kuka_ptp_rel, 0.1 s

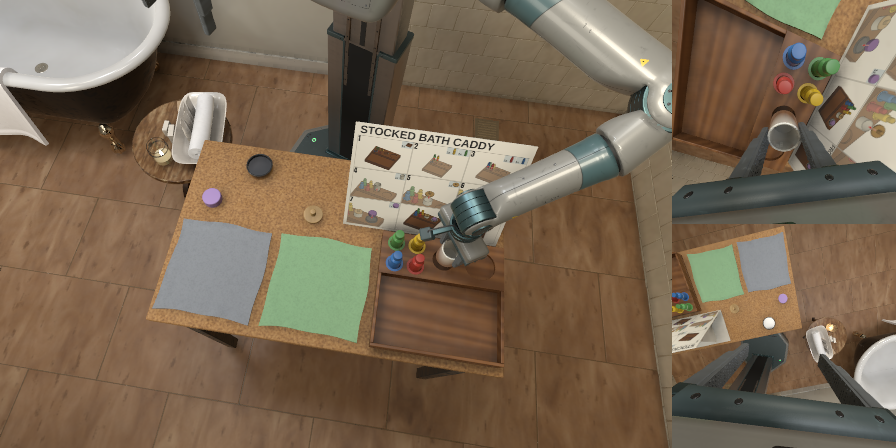R joints 114 44 -84 134 -62 94 -88, 391 -175 1302, 0 0 -100, 0 -100 0, 128. L joints 80 77 -116 116 71 -67 5, 398 491 913, -10 8 -99, -64 -77 0, 53. Torso joints 871. Base. Camera 824 390 1858, -34 -17 -92, -49 87 2

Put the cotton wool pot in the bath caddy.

L: PTP_REL {A1 -0.09, A2 -0.05, A3 -0.01, A4 -0.13, A5 -0.01, A6 0.10, A7 -0.05}
L: GRIP(43.3)
